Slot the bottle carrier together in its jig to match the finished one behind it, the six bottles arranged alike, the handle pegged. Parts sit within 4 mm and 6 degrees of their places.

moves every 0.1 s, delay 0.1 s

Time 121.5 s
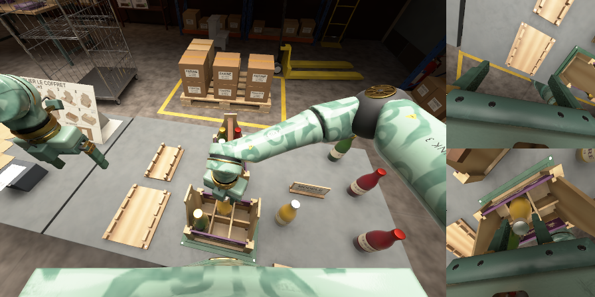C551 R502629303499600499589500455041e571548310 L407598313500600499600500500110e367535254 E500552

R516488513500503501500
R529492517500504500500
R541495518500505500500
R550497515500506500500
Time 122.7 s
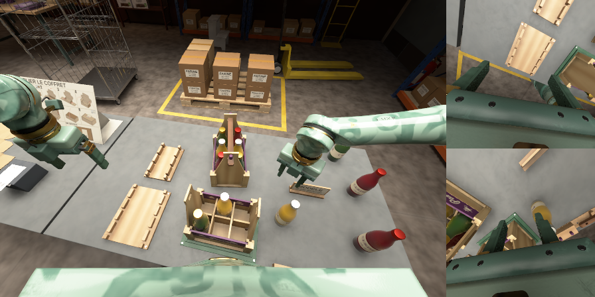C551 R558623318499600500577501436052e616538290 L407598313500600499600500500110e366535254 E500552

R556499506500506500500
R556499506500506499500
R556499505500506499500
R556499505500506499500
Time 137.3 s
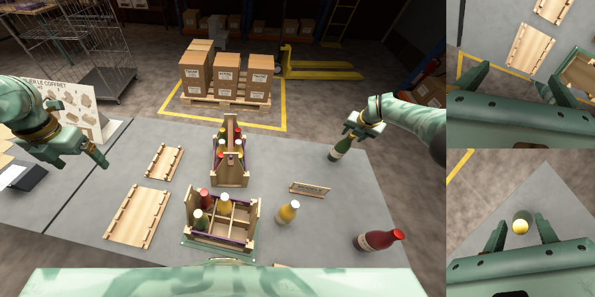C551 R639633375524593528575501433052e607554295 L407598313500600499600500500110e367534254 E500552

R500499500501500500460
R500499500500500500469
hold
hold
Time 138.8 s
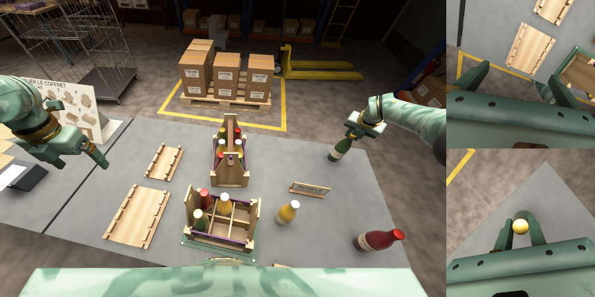C551 R639633375524593529575501433027e608554294 L407598313500600499600500500110e366534254 E500552

R491471491
R481465484
R471466477
R463472473
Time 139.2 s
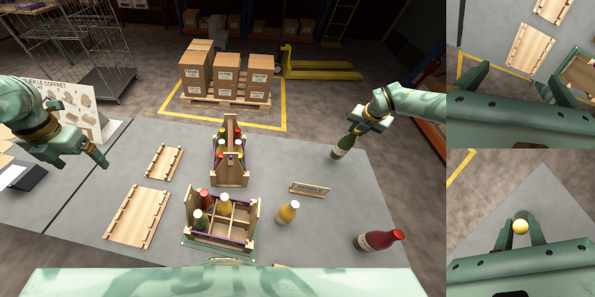C551 R634621370525592529575501434027e617542289 L407598313500600499600500500110e366534254 E500552

R457479472
R453482474e511487487
R451485478e505493494
R449487481e499493501
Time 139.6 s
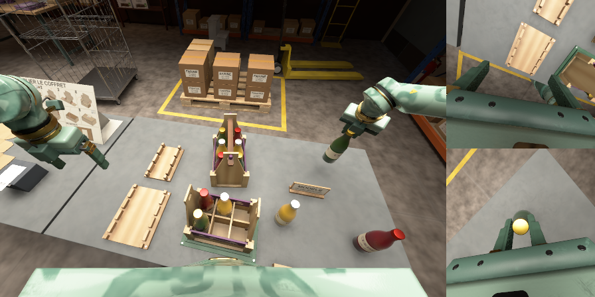C551 R618613360525592529575501434027e624532281 L407598313500600499600500500110e366534254 E500552

R447488485500502501500
R446488487500504501500
R446490490500507500500
R446490491500509500500
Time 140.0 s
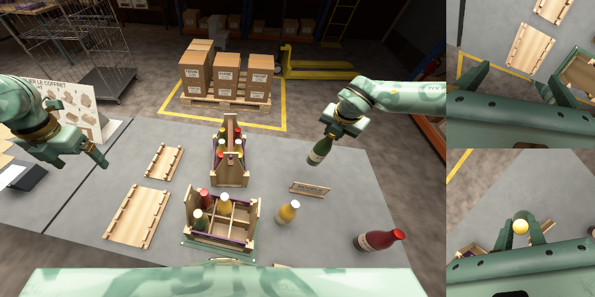C551 R597608353525593528573501431027e622529283 L407598313500600499600500500110e366534254 E500552

R446490492500510501500
R446490491500511501500
R447490490500512500500
R447490488500512500500
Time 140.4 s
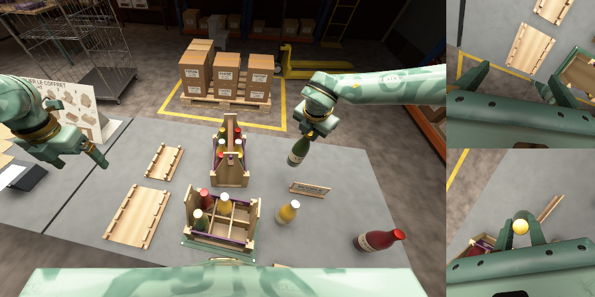C551 R571604349529593523560501420027e611526294 L407598313500600499600500500110e366534254 E500552

R447490486501512500500
R448490483501513500500
R451489479500513501500e464493515
R454489474500513501500e465492512
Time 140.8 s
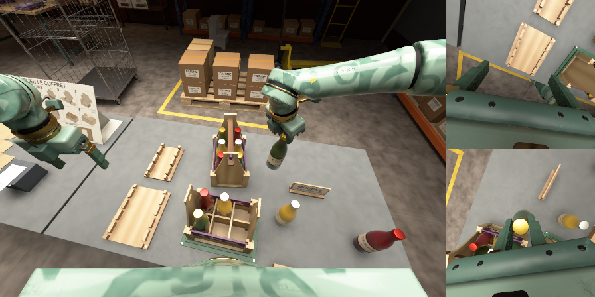C551 R552601343533593518546501411027e595524303 L407598313500600499600500500110e367534254 E500552

R458488468500513500500
R461489462500513500500
R466489458500512500500
R471492454500512500500
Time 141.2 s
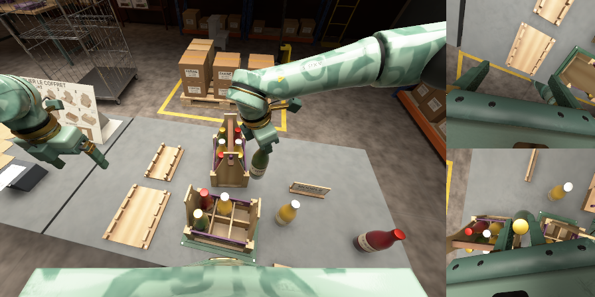C551 R533597330535593511528501404027e581521308 L407598313500600499600500500110e367534254 E500552

R475496451500511500500
R478500451500510501500
R484508458499508501500
R489515466499506500500
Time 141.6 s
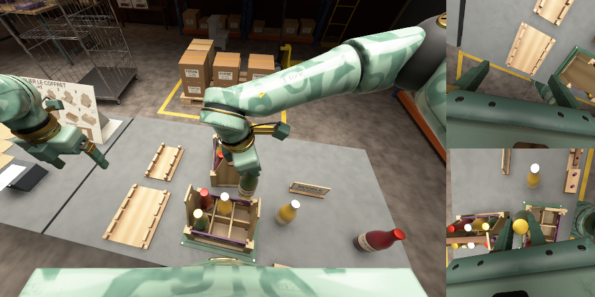C551 R521596308536593505510501401027e572523310 L407598313500600499600500500110e367534254 E500552

R494518479
R497517490500501500500e496518502
R499509497e500512501
Re500504500
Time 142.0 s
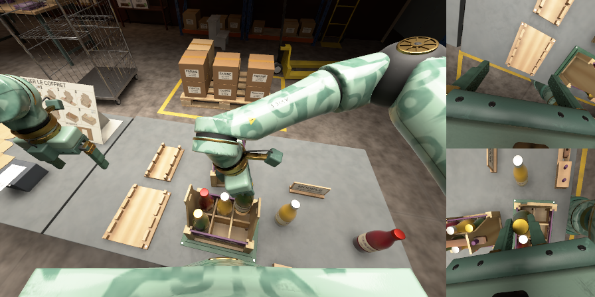C551 R519603300536593503506501400027e568531311 L407598313500600499600500500110e367534254 E500552

R501499499
hold
hold
R503503499
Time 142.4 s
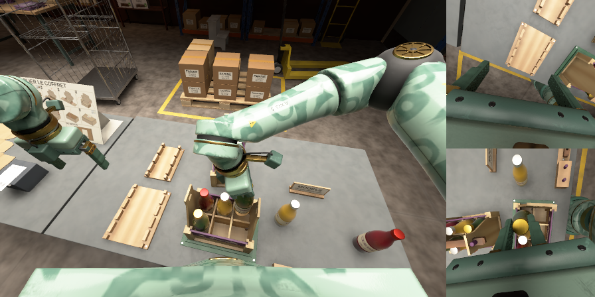C551 R519604300536593503506501400027e568532311 L407598313500600499600500500110e367534254 E500552

R505510498
R504518498
R502524499
R500529499
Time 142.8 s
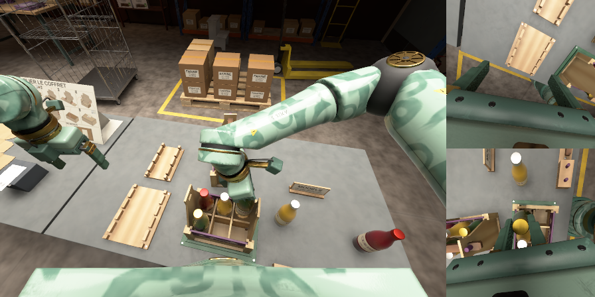C551 R520610300536593503506501400027e569535311 L407598313500600499600500500110e366534254 E500552

R499532499
R500531499
R501528500
R500521500
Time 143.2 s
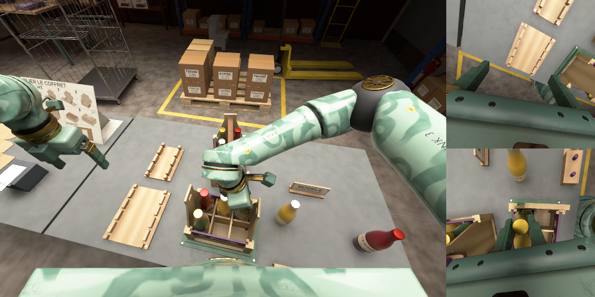C551 R520622300536593503506501400027e567544311 L407598313500600499600500500110e367534254 E500552

R500513499
R500506499
hold
hold
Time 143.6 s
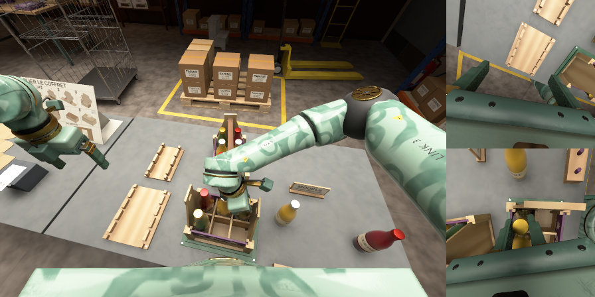C551 R520629300536593503506500400027e566549310 L407598313500600499600500500110e367534254 E500552

R500500500500500500500
hold
R500501499500500500514
hold
hold
